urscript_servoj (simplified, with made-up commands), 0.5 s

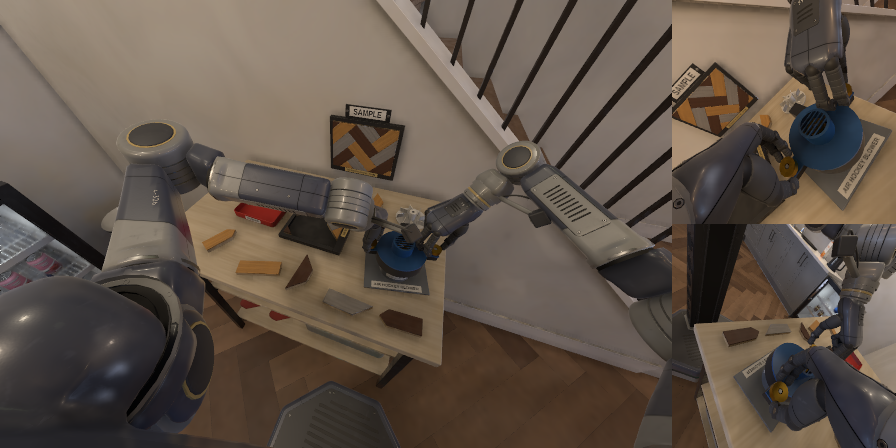R joints 26 84 -77 62 115 -96 -85, 502 -87 114, 1 0 -100, -57 82 0, 30, tips 15 24 124, 24 68 126, 6 70 125, -10 42 56, -22 42 51. L joints 34 99 -94 113 61 -72 77, 467 66 114, 0 1 -100, -99 17 0, 30, tips 16 -24 124, 24 -68 125, 6 -69 126, -10 -43 56, -22 -42 51. Torso joints 495. Base. Head 20 47. Camera 110 28 555, 64 23 -73, 34 -94 0
right: servoj([0.4484, 1.4620, -1.3508, 1.0781, 2.0138, -1.6729, -1.4919])
right: rq_move(175)
right: set_thumb([0.015, 0.024, 0.124])
right: set_index([0.024, 0.068, 0.126])
right: set_middle([0.006, 0.070, 0.125])
right: set_ring([-0.010, 0.042, 0.056])
right: set_little([-0.022, 0.042, 0.051])
left: servoj([0.5968, 1.7334, -1.6449, 1.9783, 1.0569, -1.2509, 1.3445])
left: rq_move(176)
left: set_thumb([0.016, -0.024, 0.124])
left: set_index([0.024, -0.068, 0.125])
left: set_middle([0.006, -0.069, 0.126])
left: set_ring([-0.010, -0.043, 0.056])
left: set_little([-0.022, -0.042, 0.051])
set_torso([0.495])
set_base([0.000, 0.000, 0.0000])
set_head([0.3515, 0.8206])

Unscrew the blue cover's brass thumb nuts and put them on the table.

right: servoj([0.7238, 1.4456, -1.4098, 1.5019, 1.8264, -1.1905, -0.6791])
right: rq_move(173)
right: set_index([0.024, 0.069, 0.126])
right: set_ring([-0.010, 0.041, 0.062])
right: set_little([-0.022, 0.041, 0.055])
left: servoj([0.7868, 1.6724, -1.6152, 1.8363, 1.5816, -0.8575, 0.1148])
left: rq_move(172)
left: set_thumb([0.016, -0.023, 0.124])
left: set_index([0.024, -0.069, 0.125])
left: set_middle([0.006, -0.070, 0.126])
left: set_ring([-0.010, -0.042, 0.061])
left: set_little([-0.021, -0.040, 0.056])
set_base([0.000, 0.000, -0.0003])
set_head([0.3497, 0.8208])
